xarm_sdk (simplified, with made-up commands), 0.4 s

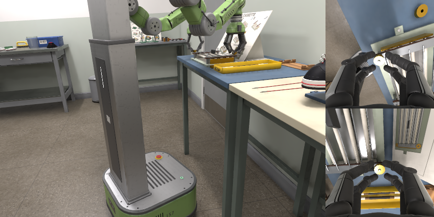R 548 -89 890, 0 0 -100, 92 -39 0, 17, tips 18 -19 146, 18 14 145, -18 18 147, -18 -12 144. L 484 179 890, 1 0 -100, 76 -65 1, 22, tips 18 19 146, 18 -18 146, -18 -17 146, -18 18 146. Base. Camera -446 -997 1055, 46 81 -35, 86 -51 -6
right.set_servo_cartesian([547.7, -89.2, 889.9, 179.9, -0.1, 66.8])
right.set_gripper_position(114)
right.move_thumb(18.3, -19.0, 146.1)
right.move_index(18.4, 13.9, 144.9)
right.move_middle(-18.4, 17.9, 146.7)
right.move_ring(-18.4, -12.1, 144.2)
left.set_servo_cartesian([484.0, 179.2, 889.8, 179.6, -0.4, 49.2])
left.set_gripper_position(145)
left.move_thumb(18.5, 19.3, 146.0)
left.move_index(18.4, -18.2, 146.5)
left.move_middle(-18.4, -16.8, 146.0)
left.move_ring(-18.4, 17.8, 146.3)
base.move(0.0, 0.0, 0.0)

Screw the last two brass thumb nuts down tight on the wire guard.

right.set_servo_cartesian([546.5, -88.8, 889.0, 180.0, 0.0, 66.4])
right.set_gripper_position(158)
right.move_thumb(18.7, -19.6, 146.2)
right.move_index(18.4, 19.0, 146.7)
right.move_middle(-18.4, 20.2, 146.7)
right.move_ring(-18.4, -19.3, 146.9)
left.set_servo_cartesian([483.1, 179.9, 889.6, 179.6, -0.4, 49.2])
left.set_gripper_position(152)
left.move_thumb(18.3, 19.3, 146.5)
left.move_index(18.4, -19.3, 146.9)
left.move_middle(-18.4, -18.8, 146.6)
left.move_ring(-18.4, 18.4, 146.8)
base.move(-0.1, 0.1, 0.0)
